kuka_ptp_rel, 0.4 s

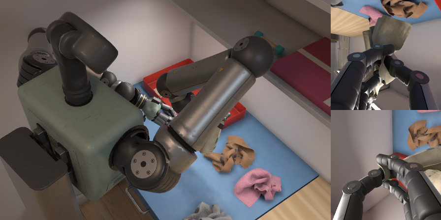R joints 124 11 -123 138 -84 -31 49, 510 -133 390, 75 -14 -65, -64 12 -76, 0, tips 0 -4 144, 23 -6 144, 0 10 150, -23 -6 143. L joints 60 60 -102 122 1 -10 -32, 470 39 238, 42 -78 -46, 88 47 0, 0, tips 0 4 144, 23 5 144, 0 -11 149, -23 7 143. Torso joints 891. Base. Camera -284 -606 1349, 50 47 -73, 69 -73 1

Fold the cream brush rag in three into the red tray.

R: PTP_REL {A1 0.00, A2 -0.06, A3 0.03, A4 -0.01, A5 -0.04, A6 0.04, A7 0.05}
R: GRIP(0.4)
L: PTP_REL {A1 -1.06, A2 0.54, A3 -0.41, A4 -0.20, A5 1.01, A6 0.65, A7 -1.24}
L: GRIP(57.2)
L: SET_thumb({thumb_x 0.0, thumb_y 48.5, thumb_z 7.6})
L: SET_index({index_x 0.0, index_y -37.1, index_z 3.5})
L: SET_middle({middle_x 0.0, middle_y -41.1, middle_z 4.2})
L: SET_ring({ring_x 0.0, ring_y -39.4, ring_z 4.6})
